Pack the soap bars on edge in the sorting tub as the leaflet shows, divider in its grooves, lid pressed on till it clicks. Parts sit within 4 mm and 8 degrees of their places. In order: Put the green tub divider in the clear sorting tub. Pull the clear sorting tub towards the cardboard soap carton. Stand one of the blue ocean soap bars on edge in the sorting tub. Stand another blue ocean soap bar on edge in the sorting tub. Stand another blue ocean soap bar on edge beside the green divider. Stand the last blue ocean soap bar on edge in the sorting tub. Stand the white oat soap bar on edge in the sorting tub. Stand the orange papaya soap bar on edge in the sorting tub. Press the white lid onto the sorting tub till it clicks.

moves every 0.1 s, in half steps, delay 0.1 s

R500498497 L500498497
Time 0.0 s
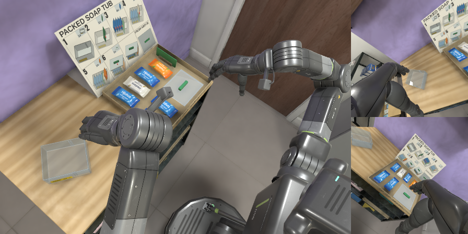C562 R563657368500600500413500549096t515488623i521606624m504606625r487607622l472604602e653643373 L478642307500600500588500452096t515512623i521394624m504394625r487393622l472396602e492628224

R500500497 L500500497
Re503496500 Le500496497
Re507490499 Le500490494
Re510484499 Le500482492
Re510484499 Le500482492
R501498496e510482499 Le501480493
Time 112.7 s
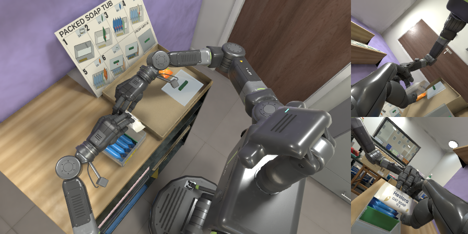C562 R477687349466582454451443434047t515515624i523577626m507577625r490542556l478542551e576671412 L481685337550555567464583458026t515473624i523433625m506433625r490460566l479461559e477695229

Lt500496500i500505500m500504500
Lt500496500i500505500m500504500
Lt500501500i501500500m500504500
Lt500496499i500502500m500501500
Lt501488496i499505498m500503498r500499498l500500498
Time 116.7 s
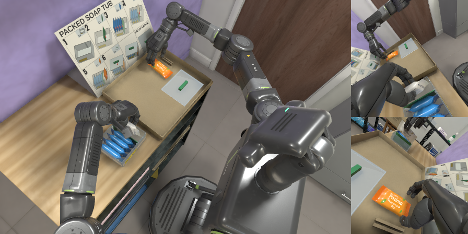C562 R504710436497600497436496424055t515512625i524582625m507581625r490540566l479539559e581663414 L483693342507600495445500416017t515469624i524437625m506437625r490457556l478458551e466654248

hold
R501504496 L503502497501500499500e500498500
R501514496 L504508498
R503528494501502499500 L504512498
R501538496t500503500i500497500m500497500 L501514499503500500500
R501534496t500505500i500495500m500495500 L499510499
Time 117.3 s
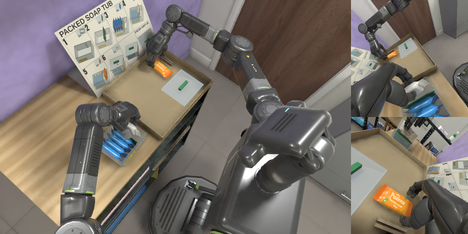C562 R504714435498600498435497424055t515512625i524582625m507581625r490540566l479539559e581664414 L483695342508600495445500416017t515469624i524437625m506437625r490457556l478458551e466655248

R501526496 L496506499
R500510497500500500500t500499500i500495500m500501500 L499506499503498506500
Rt500504500i500499500m500499500 L504512496506500508500
Rt501511499i500497500m499496499r500500498l500501498 L508514494506500511500
Rt501519497i499494499m499492498r500500497l501500497 L507514493507500510500
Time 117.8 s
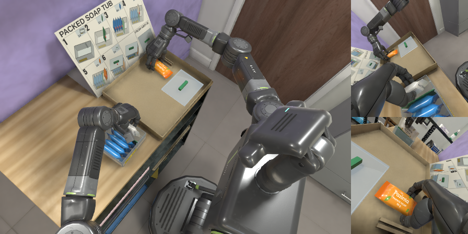C562 R504719435498600498435497424050t515514625i524578625m507579625r490540566l479539559e580666413 L483698342504600498445501416017t515469624i524437625m506437625r490457556l478458551e466656247

Ri499492499m500492498 L507508496
R501498496t501518497i499490499m500490498r500500497l501500497 L504504496
Rr500500497
Rl500500498
Rr500500497l500500498
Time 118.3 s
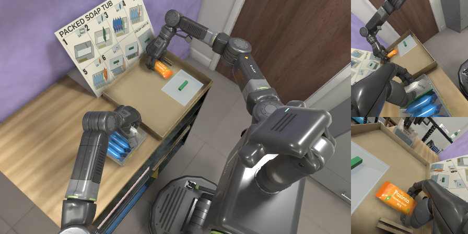C562 R504719435498600498435497424047t515516624i523578625m506578625r491540561l479539555e581666413 L484700341501600501445501416017t515469624i524437625m506437625r490457556l478458551e466657245

hold
Rr500501497l500501498
L498496496
hold
Rm500491498r499501499l500501499
Lt503484495i498509497
L501498499
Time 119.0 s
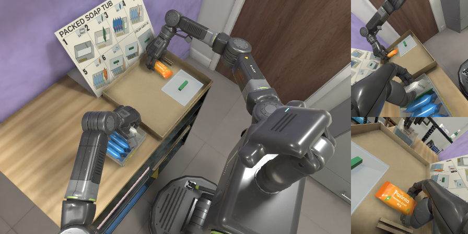C562 R504719435498600498435497424047t515516624i523578625m506578625r490541557l479540552e581666413 L483700341501600501445501416017t515469624i524437625m506437625r490457556l478458551e466657245

Rr500501499l500501499
R501494499 L501504499497500503500
R501486499 L501516496493500504500
R500472497 L501524496492502506500
R500458497 L501526496492502506500
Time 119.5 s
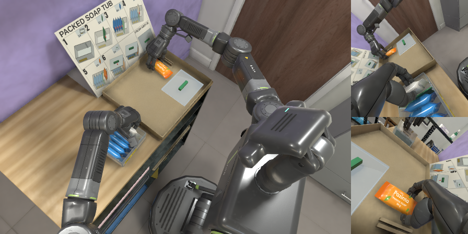C562 R504718435498600498435497424047t515516624i523578625m507578625r490542556l478542551e581666413 L483702341499600498445498416017t516469624i523437625m506437625r490457556l478458551e466657245

R500450492499500501500e504476504 L500520497493500504500
R497446483e504476504 L500512497
R493450469494500503500 L500506497t501492498i499505499m500504499
R487456452493498504500 L503502497t501500500i500501500m500501500
R484466438490498507500 Lt500501500i500499500m500499500
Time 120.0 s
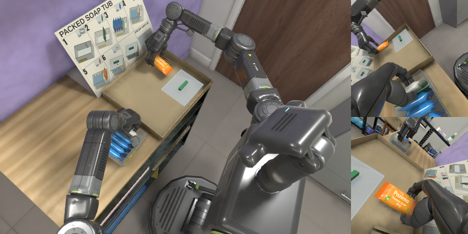C562 R503707432497600496435494424047t515516624i523578625m507578625r490542556l478542551e582662414 L483706341497600494445493417018t515469624i523437625m506437625r490457556l478458551e466658247

R479474426489498509500 Lt500502500i500498500m500498500
R479478420488498510500 L500492497t500502500i500498500m500498500
R479480417488498510500 L500480497t500503500i500497500m500497500
R477478419488498510500 L500464494504500498500t500506500i500496500m500496500r500500503l500501503e497482494
R478480419488498510500e508502500 L498452493511502494500r500501504e495484485
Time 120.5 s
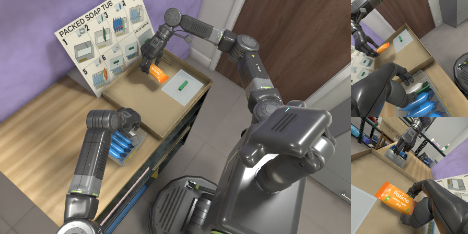C562 R497702414490599487437483424047t515516624i524578625m507578625r490542556l478542551e587663415 L483704341497600494445493417024t515473624i523433626m506434625r490457556l478458551e466657248

R478480419488498510500 L495450487518502487500t500503500r500502507l501502506
R478478419488498510500 L492458485525502482500l500501503
R478480419488498510500 L492468482530502479500r500500504
R478480419488498510500 L489472482533502476500r500500502l500500502
R478480419486498509500 L489472482535502475500r500500502
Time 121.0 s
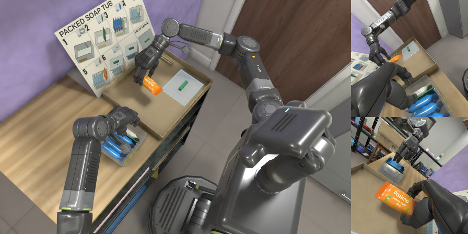C562 R492698395482596477440471425047t515516624i524578625m507578625r490542556l478542551e588664415 L482695339509599512444515418031t515477624i523431626m506431625r490459563l478460556e465659239

R476478420486498509500 L491474480535502475500
R476480420488498510500e489508498 L492476482533502476500r500500502l500500502
R478480419488498510500e486508498 L491476483533502476500
R478480419488498510500e486508498 L491476483533502476500
R478482419488498510500e481512496 L489476482533502476500l501501501
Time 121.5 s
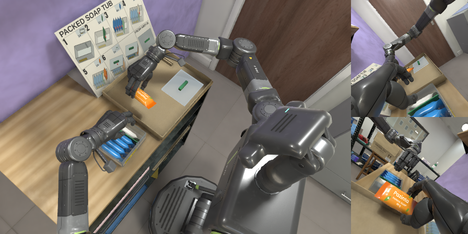C562 R486693375475591467444459428047t515516624i524578625m507578625r490542556l478542551e585666414 L480689336528588538449547428031t515477624i523431626m506431625r490459566l478460559e467672229

R478480419488498510500e477512495 L489476482533502476500r500501500
R478480419488498510500e476514494 L491476483533502476500
R478482422488498510500 L492478485533502476500
R479484429488498510500 L492478485533502476500
R484486441490500507500 L494480486529502481500
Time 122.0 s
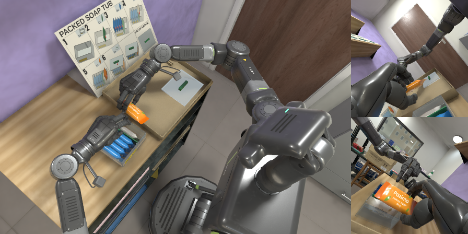C562 R480689356469585458449447432047t515516624i524578625m507578625r490542556l478542551e580669413 L478683333543568559460574445031t515477624i523431626m506431625r490460566l479461560e472684224

R489488457493500504500 L494484489522500485500e514528497
R495492473496500504500 L497490492514500491500
hold
R501496496
hold
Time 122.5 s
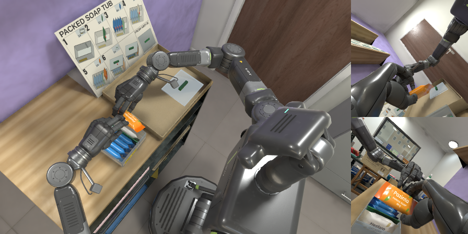C562 R477687349466582454451442434047t515516624i524578625m507578625r490542556l478542551e576672411 L477680332549555568467584456031t515477624i523431626m506431625r490460566l479461560e475691223

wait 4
R501500499 L504498498
hold
hold
hold
L504502504
L510508512500502500500
